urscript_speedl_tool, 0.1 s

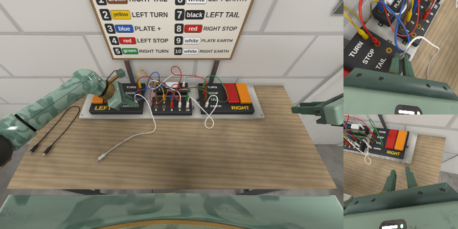R 403 396 278, -24 79 56, 91 -1 41, 26. L -163 537 404, 56 81 19, 33 -1 -94, 11. Base. Head 0 57. Camera 606, 0 84 54, 100 0 0

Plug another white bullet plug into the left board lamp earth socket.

speedl(in_tool([0.000, 0.000, 0.000, 0.00, 0.00, 0.00]), a=5) # right
rq_move(195) # right
speedl(in_tool([-0.014, -0.001, 0.021, 0.00, 0.00, 0.00]), a=5) # left
rq_move(255) # left
set_base([0.000, 0.000, 0.00])
set_head([0.00, 0.00])
